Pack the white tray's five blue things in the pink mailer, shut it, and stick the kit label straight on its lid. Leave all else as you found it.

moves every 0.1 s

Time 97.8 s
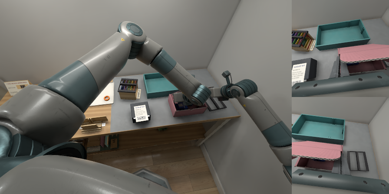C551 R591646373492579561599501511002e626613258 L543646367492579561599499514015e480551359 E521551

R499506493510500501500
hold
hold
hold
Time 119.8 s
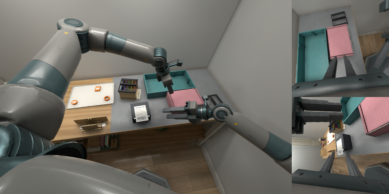C551 R521643337418549530545587481046e632609253 L535638376537593508513503401027e429550366 E521551

R459510481492522513500
R457511480493522513500
R455511479493522513500
R453512478493522513500
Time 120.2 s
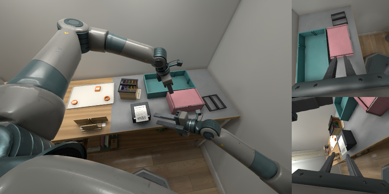C551 R507647331421541545527590465046e624623244 L535638376537593508513503401027e429550366 E521551

R453514479493521512500
R455515488494518510500
R461514498496514507500e436545470
R473511503498509504500e456527485
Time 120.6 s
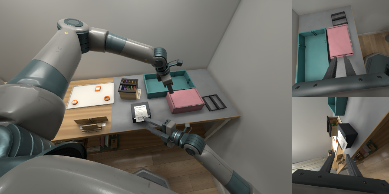C551 R494652328426536557510589456046e603643230 L535638376537593508513503401027e430550366 E521551

R485507503499505502500
R494502501
hold
hold
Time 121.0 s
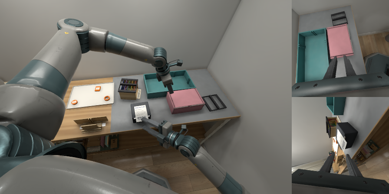C551 R491653328427536559508589455046e597646228 L535638376537593508513503401027e429550366 E521551

hold
R500504507
R499509516
R498513524
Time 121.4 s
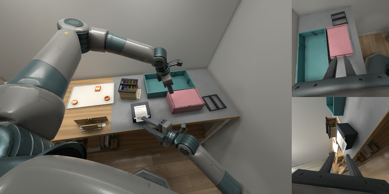C551 R491655331427536559508589455046e596646229 L535638376537593508513503401027e430550366 E521551

R496514526
R496513525
R497510520500500500482e498497521
Re500497514
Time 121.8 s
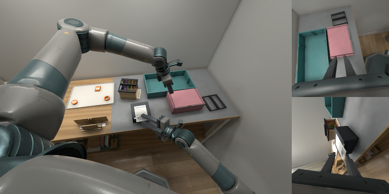C551 R490659339427536559508589455029e595646235 L535638376537593508513503401027e430550366 E521551

R500501503
R500499498
hold
R500499498500500500472
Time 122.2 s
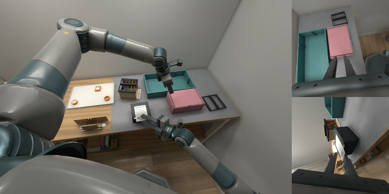C551 R490659339427536559508589455014e595645237 L535638376537593508513503401027e429550366 E521551

hold
hold
hold
R500496499
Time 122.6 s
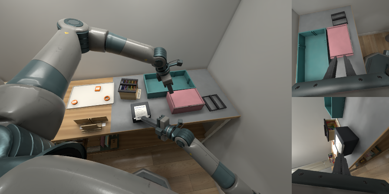C551 R490659339427536558508589455000e595645237 L535638376537593508513503401027e429550366 E521551

R500490500
R499483501
R499477503e500498511
R499473505e499497515
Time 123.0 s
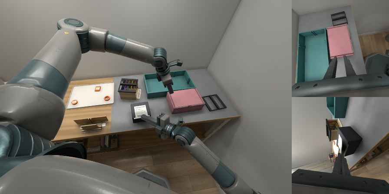C551 R490654340427536559508589455000e595645237 L535638376537593508513503401027e429550366 E521551

R498469508e499495519
R498465510e498494522
R497461511e497493525
R498458510e497493526
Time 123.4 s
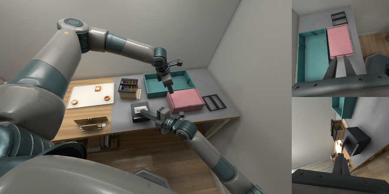C551 R489644343427536558508589455000e594644243 L535638376537593508513503401027e429550366 E521551

R498456508e497493526
R499463504e498493522
R499475502
hold
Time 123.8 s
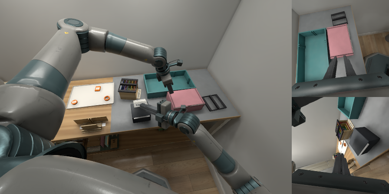C551 R489633345427536558508589455000e593642250 L535638376537593508513503401027e429550366 E521551

hold
hold
hold
R516498499500500500500
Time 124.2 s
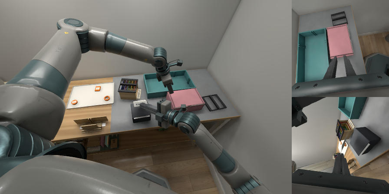C551 R489633345427536558508589455000e593642250 L535638376537593508513503401027e429550366 E521551

R533498500499500500500
R553498501498500499500e549477492
R565497501497500499500e559469490
R572497502496500499500e564463488
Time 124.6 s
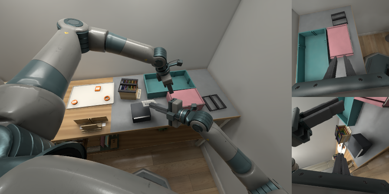C551 R504632346428538558508588453000e605637248 L535638376537593508513503401027e429550366 E521551

R574496502496500499500e563459485
R575497502495500499500e560457484
R575496502495500499500e556456482
R576497503495500499500e551456482
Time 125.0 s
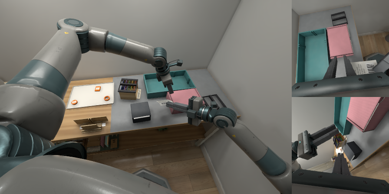C551 R528632346428541556509585449000e623624243 L535638376537593508513503401027e429550366 E521551

R575497505495500499500e544459483
R573498511495500499500e534464488
R570499520495500500500e524471497
R562501533496500500500e511480512
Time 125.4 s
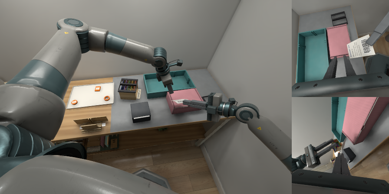C551 R550632350428545553510582444000e635612238 L535638376537593508513503401027e429550366 E521551

R553503546496501499500e500488528
R539505556496501499500
R526506561496501499500
R515506558
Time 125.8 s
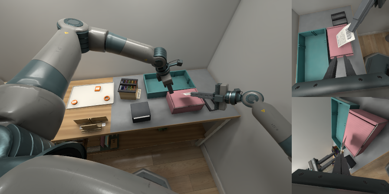C551 R563633367428547551510580441000e634609248 L535638376537593508513503401027e429550366 E521551

R507505550498500499500
R503503534
hold
hold
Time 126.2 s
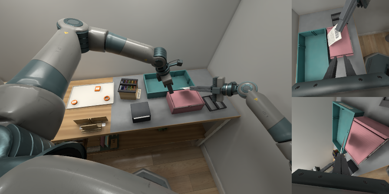C551 R565635378428548551510579439000e629608259 L535638375537593508513503401027e429550365 E521551

hold
hold
hold
R499507499500501500500
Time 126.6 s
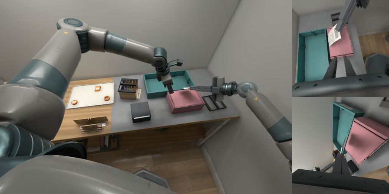C551 R565635378429548551510579440000e629608260 L535638376537593508513503401027e429550366 E521551

R499514498
R500519498
R500518497
R501518493
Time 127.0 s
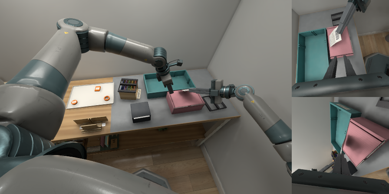C551 R565640378429548551510579439000e628610259 L535638376537593508513503401027e429550366 E521551

R501520488 L501500499
R502521484 L511504503
R502521483 L523510506
R503523484 L538516511500499500500
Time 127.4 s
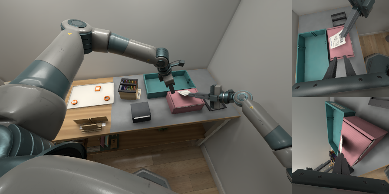C551 R566647373429548551510579439000e628613255 L539640377537593508513503401027e432551366 E521551

R503524487 L550521514
R502525490 L557525517500498500500
R501524493 L559527517
R500518495 L550532514501498500500e559526492
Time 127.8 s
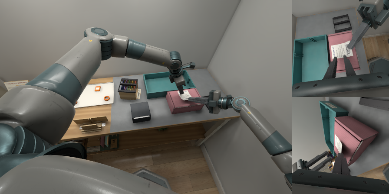C551 R566655370429548551510579439000e626617251 L556648382536593508515502401027e449557366 E521551

L539535510
L525534506
L514530503
L507519502
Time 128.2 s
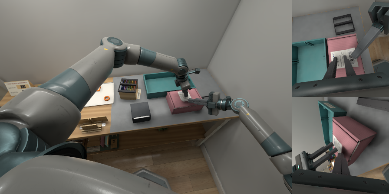C551 R566657370429548552510579440000e626618251 L565659384536593509516503401027e461565363 E521551

hold
R498500499
R498498499499500500500
L499501500
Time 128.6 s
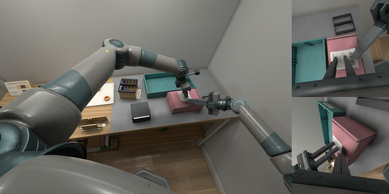C551 R567657370429548552510579439000e626618251 L565660384536593509516503401027e463567363 E521551

hold
hold
R498496501500500500513
R498494502
R498493502
